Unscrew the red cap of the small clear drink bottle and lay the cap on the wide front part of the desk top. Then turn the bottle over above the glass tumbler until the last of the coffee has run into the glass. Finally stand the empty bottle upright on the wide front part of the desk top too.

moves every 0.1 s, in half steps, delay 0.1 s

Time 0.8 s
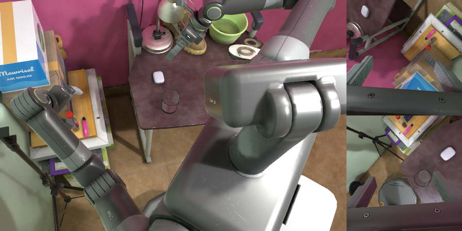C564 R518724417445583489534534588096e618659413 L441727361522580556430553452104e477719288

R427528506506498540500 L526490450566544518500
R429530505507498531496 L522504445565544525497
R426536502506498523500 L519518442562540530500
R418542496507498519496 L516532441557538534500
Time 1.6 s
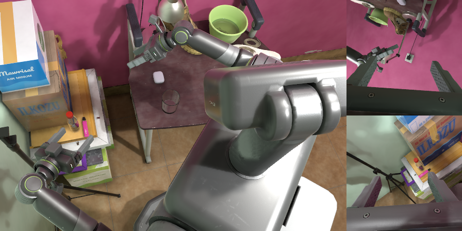C564 R480742416423563493520534592078e589720391 L448738339541526587409517537091e486735251

R395542481504504494500 L506544464551514524500
R398540482504508492496 L505540466554510520495
R398540482505510492500 L504530471558502519500
R398542482509512490495 L502520476561494516497
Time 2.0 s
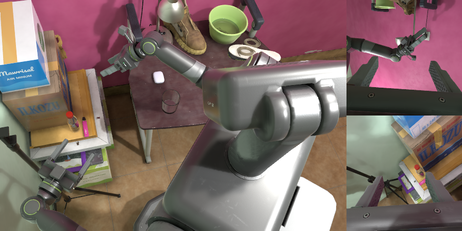C564 R456752412426567498526530592070e561729380 L449747332545496589411485544086e486735245

R400544484514514491500 L499510481565488514500
R401544485519516493496 L497498486571480512500
R406544488526516497500 L493486488570470510500
R410542486532514501500 L493480488564464506497
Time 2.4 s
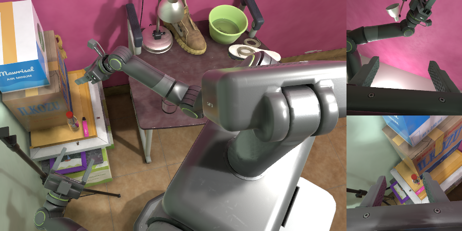C564 R434762409430570516537516592061e537729367 L448747329533455583410460515083e484734251

R431532485531508503500 L494480489551466505500
R455520487525504506500 L495484493536474504500
R478510491517502505500 L499488496520486501500
L502494499506494500500
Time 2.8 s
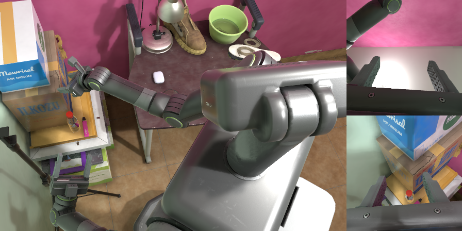C564 R421768405430564531540500592061e528727359 L446744327520433572411458485080e482733257

R503498501501500502500
L504498499
hold
R502500499 L502500499
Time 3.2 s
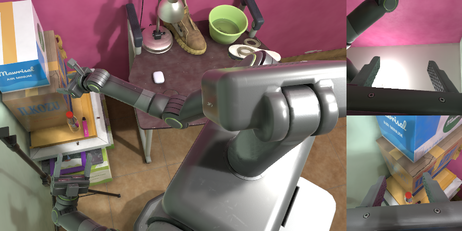C564 R421768406429563531540500592061e528727359 L447744327519433572411458484080e482733257

R502506499e495506504 L502506499e489504506
R502516499e497516503 L502514499e491516505
R504526499e497526503 L502524499e495526504
R504532499e497534503 L502532499e493532505
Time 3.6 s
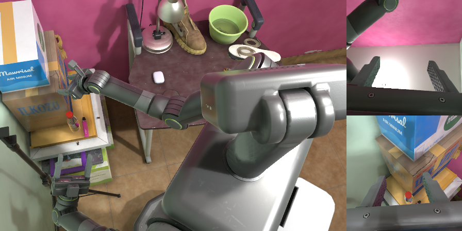C564 R422772406429563531540500592061e528731359 L446748327519433572411458484080e482736257

R502540499e495536504 L503540497e488534507
R502546499e493536505 L503546497e480530514
R502540499e495534504 L502542499e483530511
R502536499e495536504 L502534499e491534505
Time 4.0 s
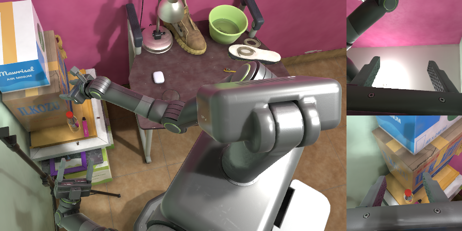C564 R422781406429563531540500592061e528739359 L446758327519433572411458484080e480744258

R502534499e495536504 L504534499e493536505
R501536497e495536504 L504536499e491536505
R501534497e494536502 L502534499e493536505
R502536499e495536504 L502536499e491534505
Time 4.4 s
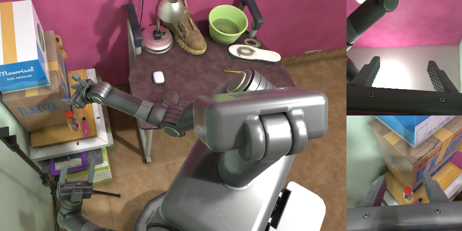C564 R422790406429563531540500592061e528747359 L447766327519433572411458484080e480752258

R502536499e495536504 L502536499e491534505
R502536499e495536504 L502534499e493536505
R502534499e495536504 L502534499e495538504
R502534499e497538503 L503534497e496538501
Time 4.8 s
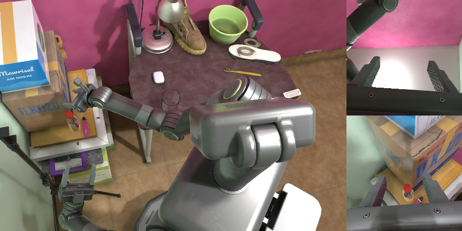C564 R422798406429563531540500592061e528756359 L446775327519433572411458484080e480761258

R502534499e497536503 L503534497e497538503
R502534499e497536503 L502534499e495536504
R502538499e495536504 L502536499e490534508
R502538499e495536504 L502536499e490534508
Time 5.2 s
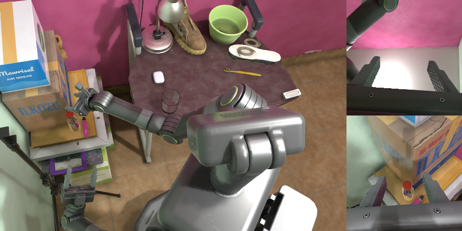C564 R422807406429563531540500592061e528764359 L447783327519433572411458484080e480769258

R502536499e496536501 L502536499e493536505
R502532499e496538501 L502534499e497538503
R501536497e496538501 L504534499e495538504
R501538497e496536501 L504536499e491536505
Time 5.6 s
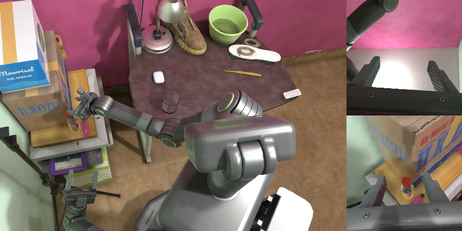C564 R422815406429563531540500592061e528773359 L447792327519433572411458484080e480778258

R502534499e497536503 L502534499e495536504
R502534499e497536503 L502534499e493536505
R502536499e497536503 L503536497e493536505
R502536499e497536503 L501534497e493536505
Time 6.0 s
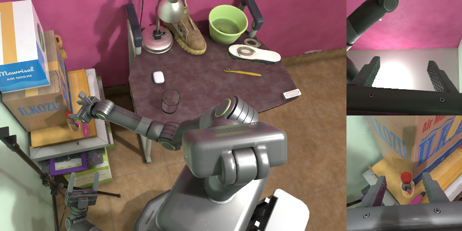C564 R422824406429563531540500592061e528781359 L447800327519433572411458484080e480786258

R502536499e497536503 L502534499e493536505
R502534499e497536503 L502534499e495536504
R502532499e497536503 L502534499e495536504
R502530499e496536501 L502530499e500540500
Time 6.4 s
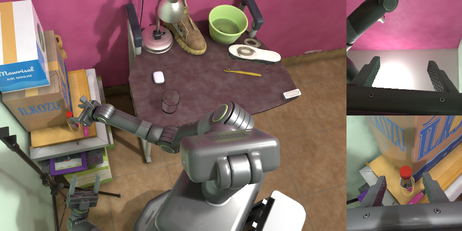C564 R422832406429563531540500592061e528789359 L447808327519433572411458484080e480794258

R502522499e496536501 L502522499e511542494
R502514499e496524501 L504512499e505528496
Re496508501 L503504497e496508501
Le491498505
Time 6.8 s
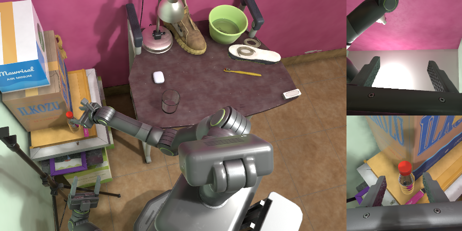C564 R422835406429563531540500592061e528795359 L447812327519433572411458484080e482801257

hold
hold
R492506503500500500496
R482514509500502500489
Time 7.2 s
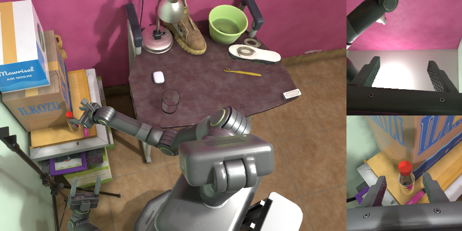C564 R421836406429563531540500592061e527794360 L447812327519433572411458484080e482801257

R470524517501502502500
R461532521501500502485
R463532520
R469526516
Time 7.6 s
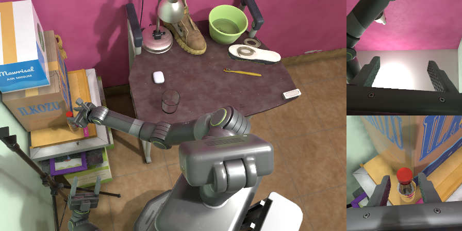C564 R413843410429563531540500591046e517787366 L447812327519433572411458484080e482801257

R482516509500502500500
R491506503
R498502501
hold
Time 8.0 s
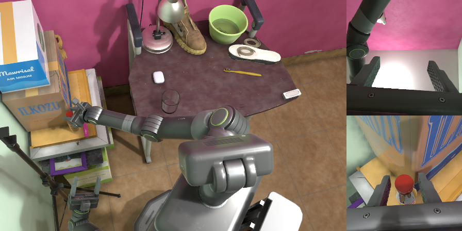C564 R409846412429563532541500591046e510781368 L447812327519433572411458484080e482801257

hold
R504498499500500500460
R504498499500500500460
R502496499500500500460
hold
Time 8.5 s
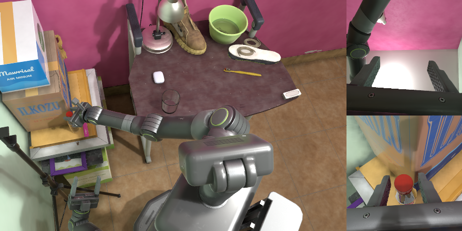C564 R409846412429563532541500591046e510781368 L447812327519433572411458484080e482801257

hold
R503498497500500500464
hold
hold
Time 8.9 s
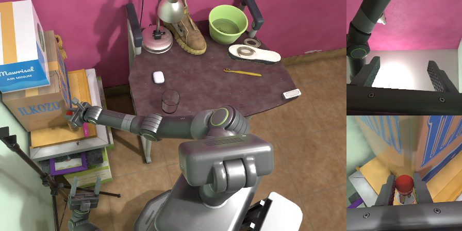C564 R409846412429563532541500591029e510780368 L447812327519433572411458484080e482801257

hold
hold
hold
hold
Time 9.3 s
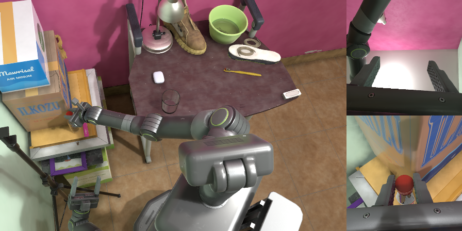C564 R409846412429563532541500591029e510780368 L447812327519433572411458484080e482801257

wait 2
R506496498
R508496497
hold
L502498499
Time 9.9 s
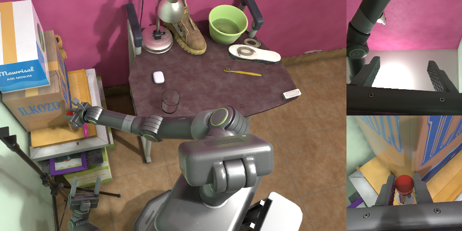C564 R410846411429563532541500591029e511782368 L447812327519433572411458484080e482801257

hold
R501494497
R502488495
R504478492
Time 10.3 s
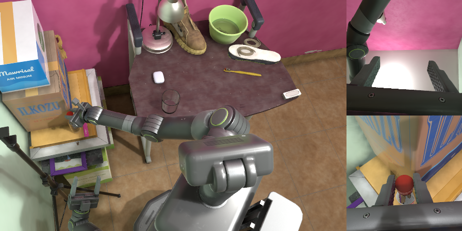C564 R410845411429563532541500591029e512782367 L447812327519433572411458484080e482801257

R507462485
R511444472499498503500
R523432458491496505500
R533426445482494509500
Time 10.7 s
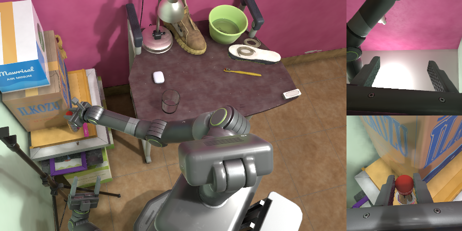C564 R412836407428563530540502591030e520790362 L447812327519433572411458484080e482801257

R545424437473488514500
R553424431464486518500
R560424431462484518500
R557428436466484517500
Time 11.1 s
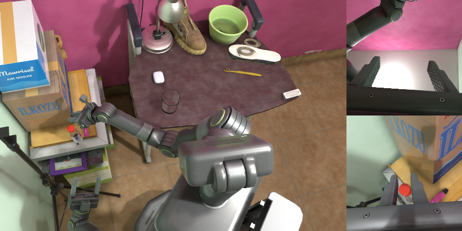C564 R422819393420560510532526591006e534798356 L447812327519433572411458484080e482801257

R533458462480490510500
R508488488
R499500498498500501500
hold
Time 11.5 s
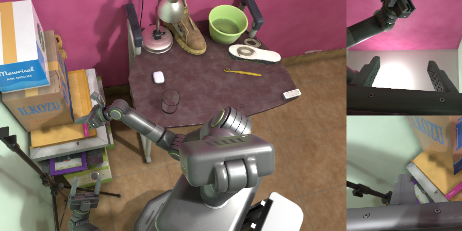C564 R428812386417556499524539589000e538800356 L447812327519433572411458484080e482800257

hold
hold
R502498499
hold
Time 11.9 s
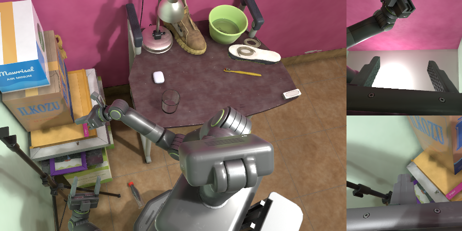C564 R428812386417556499524539589000e538800355 L447812327519433572411458484080e482801257

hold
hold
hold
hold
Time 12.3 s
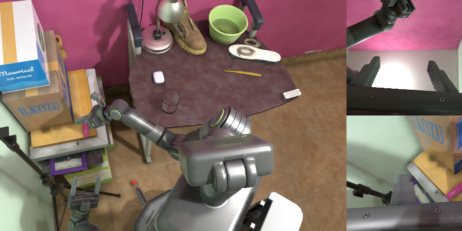C564 R428812386417556499525539589000e538800355 L447812327519433572411458484080e482801257

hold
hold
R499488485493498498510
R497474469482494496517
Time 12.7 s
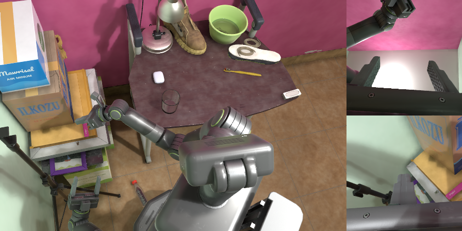C564 R428812386417556498525539589000e537799355 L447812327519433572411458484080e482801257

R495454446470490494500
R496440427460486491531
R502432414455482489500
R509428409455480487533
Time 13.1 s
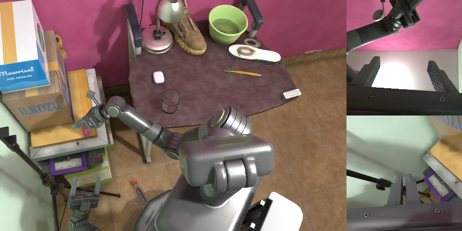C564 R428801373421557477520559578019e531797357 L447812327519433572411458484080e482801257

R513428408456478484500
R517428408458476484518
R519426408460476485500
R517424408462476484500
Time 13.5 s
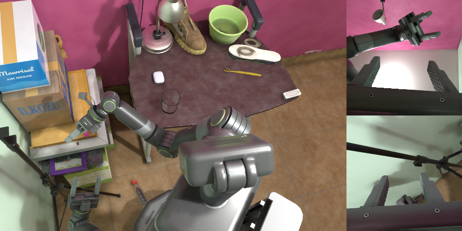C564 R431786353435554447518579558059e523793356 L447812327519433572411458484080e482801257

R514424412467474485500
R509424414472474487500
R502426418479478491500
R498432426489482493500
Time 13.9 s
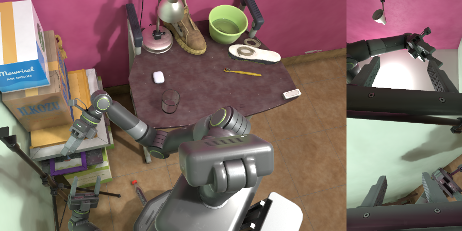C564 R433770334452545425518589542059e513787352 L447812327519433572411458484080e482801257

R499448445496486495500
R500468466499492498500
R501484485500496500500
hold
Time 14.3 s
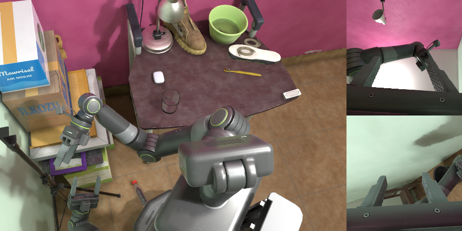C564 R432760323460545420517590541059e507782348 L446812327519433572411458484080e482801257

hold
R503498501
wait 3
R503498501
hold
hold
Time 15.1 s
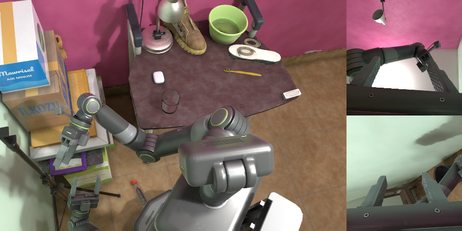C564 R432760323460544420517590541059e507782348 L447812327519433572411458484080e482801257

R503500501
R503502501 L502502499
R502508499e500508504 L502508499e495508504
R502516499e498516505 L502512499e498518501
R502520499e498522505 L502520499e498524501
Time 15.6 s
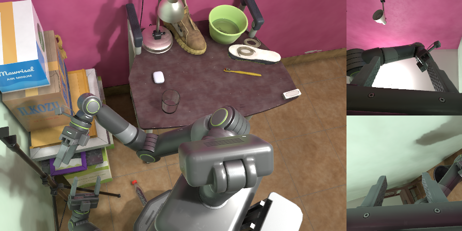C564 R432761323460544420517590541059e507784348 L447814327519433572411458484080e482802257

R502526499e498526505 L503526501e497526503
R502532499e500534504 L503532501e497534503
R503538501e500538504 L502536499e495538504
R503542501e501540504 L502542499e489536506
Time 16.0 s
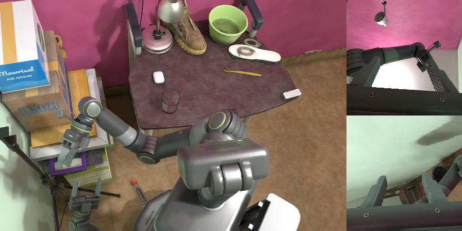C564 R432768323460544420517590541059e507792348 L447821327519433572411458484080e482810257

R502548499e504542500 L502548499e483532511
R502546499e503542501 L502546499e486534509
R504542499e501540502 L502540499e491538505
R504538499e500540504 L503536501e497538503
